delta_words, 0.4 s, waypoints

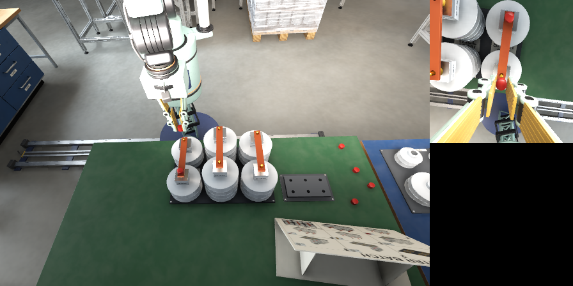R -164 598 506, 0 100 0, -100 0 1, 21. Base. Camera 852, -5 82 57, 100 6 0

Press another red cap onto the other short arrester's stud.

R down 39 tipaway 0 close 21 B500500500
